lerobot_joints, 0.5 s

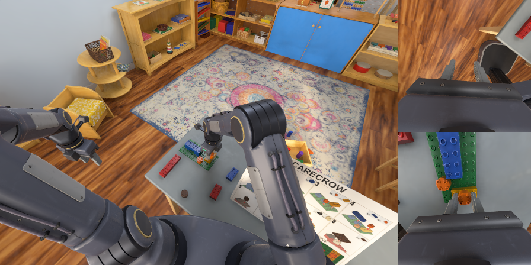R joints -40 68 -20 81 2 42 -36, 487 48 44, 0 0 -100, 90 -43 0, 30. L joints 40 7 -8 110 -16 49 -38, 278 487 186, 0 0 -100, 1 -100 0, 45. Torso joints 500. Base. Camera 45 17 768, 61 12 -78, 20 -98 0
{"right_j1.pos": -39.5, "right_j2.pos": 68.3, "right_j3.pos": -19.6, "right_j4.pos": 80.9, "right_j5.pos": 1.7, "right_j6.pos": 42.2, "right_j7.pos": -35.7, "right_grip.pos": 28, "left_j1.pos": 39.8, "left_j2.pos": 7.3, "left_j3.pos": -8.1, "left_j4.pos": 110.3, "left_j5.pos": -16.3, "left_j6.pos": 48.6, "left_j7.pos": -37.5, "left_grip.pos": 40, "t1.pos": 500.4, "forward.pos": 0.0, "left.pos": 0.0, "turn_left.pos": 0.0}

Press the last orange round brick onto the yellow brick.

{"right_j1.pos": -39.5, "right_j2.pos": 68.2, "right_j3.pos": -19.6, "right_j4.pos": 81.1, "right_j5.pos": 1.6, "right_j6.pos": 42.2, "right_j7.pos": -35.7, "right_grip.pos": 38, "left_j1.pos": 39.8, "left_j2.pos": 7.1, "left_j3.pos": -8.0, "left_j4.pos": 110.4, "left_j5.pos": -16.3, "left_j6.pos": 48.7, "left_j7.pos": -37.6, "left_grip.pos": 40, "t1.pos": 499.9, "forward.pos": 0.0, "left.pos": 0.1, "turn_left.pos": 0.0}
